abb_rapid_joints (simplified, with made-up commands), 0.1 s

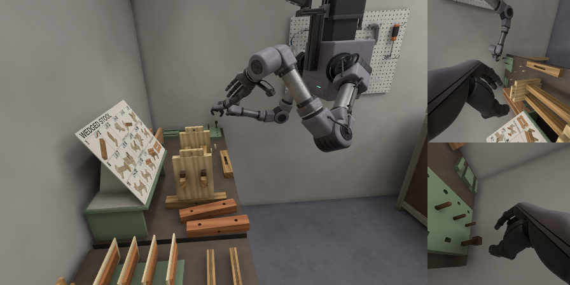R joints 14 9 92 -43 -64 18, 552 -463 938, 5 -64 -77, 90 -31 31, 23, tips 15 20 125, 23 72 125, 5 43 74, -11 40 66, -27 38 59. L joints 40 45 117 97 -94 -78, 525 277 1204, 67 -25 -70, 35 94 0, 46, tips 15 -16 124, 23 -77 125, 5 -77 125, -14 -78 122, -35 -78 109. Torso joints 624. Base. Camera 619 1123 1416, -2 -91 -40, -100 4 -5
T_ROB_R: MoveAbsJ [13.8,8.5,91.8,-42.6,-64.1,18.1], v10, fine, tool0;
T_ROB_R: g_MoveTo 22.8;
T_ROB_R: Set_thumb [14.6,20.1,124.8];
T_ROB_R: Set_index [22.8,72.4,125.4];
T_ROB_R: Set_middle [5.0,43.4,74.0];
T_ROB_R: Set_ring [-11.3,39.9,66.2];
T_ROB_R: Set_little [-27.1,37.8,59.1];
T_ROB_L: MoveAbsJ [40.5,44.7,116.6,97.4,-94.1,-77.8], v10, fine, tool0;
T_ROB_L: g_MoveTo 46.3;
T_ROB_L: Set_thumb [14.8,-16.0,124.3];
T_ROB_L: Set_index [23.2,-77.2,125.5];
T_ROB_L: Set_middle [5.0,-77.4,125.2];
T_ROB_L: Set_ring [-13.5,-77.8,121.6];
T_ROB_L: Set_little [-34.5,-77.8,109.2];
Set_torso [624.2];
Set_base [0.0,0.0,0.0];

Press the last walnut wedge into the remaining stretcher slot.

T_ROB_R: MoveAbsJ [12.3,7.1,89.6,-45.7,-59.0,12.4], v150, fine, tool0;
T_ROB_R: g_MoveTo 23.0;
T_ROB_R: Set_thumb [14.7,19.9,124.8];
T_ROB_R: Set_index [22.4,72.9,126.0];
T_ROB_R: Set_middle [5.0,43.5,73.6];
T_ROB_R: Set_little [-27.3,37.7,59.1];
T_ROB_L: g_MoveTo 46.2;
T_ROB_L: Set_thumb [14.9,-15.9,124.3];
T_ROB_L: Set_index [23.3,-77.0,125.5];
T_ROB_L: Set_middle [5.0,-77.7,124.9];
T_ROB_L: Set_ring [-13.3,-77.8,121.7];
T_ROB_L: Set_little [-34.2,-77.3,109.6];
Set_base [0.2,-0.1,0.0];
